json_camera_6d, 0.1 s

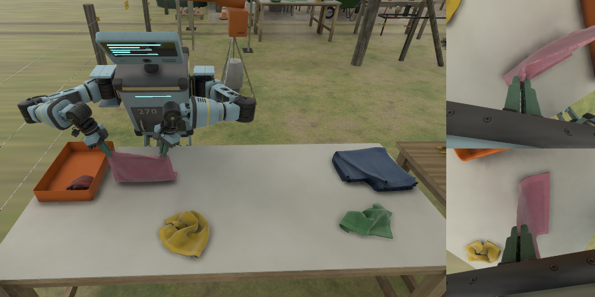R -493 22 1215, 33 76 56, -5 -58 82, 3. L -262 21 1226, -28 79 55, -76 -53 37, 5. Base. Camera 931, 1 -81 -58
{"right": {"position": [-0.493, 0.022, 1.215], "rotation": [-0.941, 0.300, 0.155, -0.049, -0.575, 0.817], "gripper": 0.003}, "left": {"position": [-0.262, 0.021, 1.226], "rotation": [-0.578, 0.315, -0.753, -0.765, -0.530, 0.366], "gripper": 0.005}, "base": [0.000, 0.000, 0.000]}

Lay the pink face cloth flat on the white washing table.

{"right": {"position": [-0.492, 0.050, 1.210], "rotation": [-0.942, 0.299, 0.155, -0.047, -0.573, 0.818], "gripper": 0.000}, "left": {"position": [-0.260, 0.049, 1.221], "rotation": [-0.580, 0.313, -0.752, -0.767, -0.522, 0.374], "gripper": 0.000}, "base": [0.000, 0.000, 0.000]}
